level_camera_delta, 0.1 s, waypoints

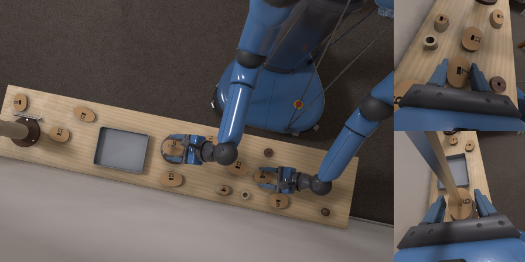R -82 1236 50, -76 64 11, 14 0 99, 65. L 250 1369 -57, -76 64 9, 11 0 99, 49. Base. Camera 1389, 0 100 9, 100 0 0

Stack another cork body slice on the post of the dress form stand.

R527479502499500499500 L498468503500499500483 B500500500
